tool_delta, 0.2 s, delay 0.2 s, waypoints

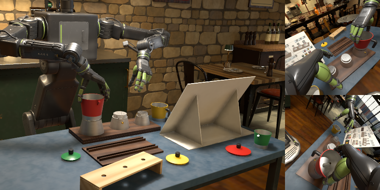R -184 404 1418, -1 100 -1, 79 2 62, 94, tips 15 -11 122, 21 98 125, 4 97 125, -12 93 122, -28 93 108. L -17 384 1598, -31 93 -17, -33 6 94, 96, tips 15 10 124, 24 -103 125, 6 -105 126, -10 -40 66, -21 -39 60. Base. Camera 567, 2 26 97, 100 -6 0

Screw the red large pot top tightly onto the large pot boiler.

R498500500499501575485t501528503i499477501m500487500r500495500l500498501 L562497555525526466500t500502499i500497499m500499500r500500500l500500499 B500500500
